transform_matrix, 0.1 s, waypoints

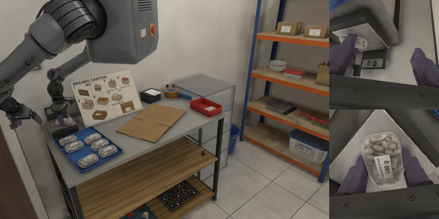R 552 -187 65, 0 1 -100, -28 96 1, 55. L 587 10 163, 18 -55 -82, 95 31 0, 94. Base. Camera -379 809 714, 25 -86 -44, -96 -26 -3
right matrix: -0.959 -0.282 -0.005 0.552 -0.282 0.959 0.006 -0.187 0.003 0.007 -1.000 0.065; gripper: 0.055
left matrix: -0.253 0.951 0.177 0.587 0.778 0.309 -0.546 0.010 -0.574 0.000 -0.819 0.163; gripper: 0.094
base: 0.000 0.000 0.000

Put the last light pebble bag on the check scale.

right matrix: -0.960 -0.281 0.000 0.552 -0.281 0.960 -0.001 -0.187 0.000 -0.001 -1.000 0.061; gripper: 0.040
left matrix: -0.243 0.951 0.190 0.587 0.779 0.308 -0.547 0.010 -0.579 0.015 -0.816 0.162
